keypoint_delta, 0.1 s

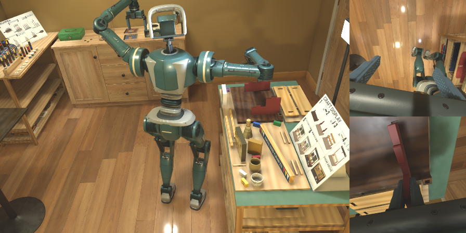R 476 1075 1806, 32 95 -1, 3 0 100, 12. L -318 741 2040, 0 100 0, 95 0 -31, 110. Base. Camera 2014, -5 59 80, 100 9 0

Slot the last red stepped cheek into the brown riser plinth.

R499502500497502505496502495 L500500500 B500500500
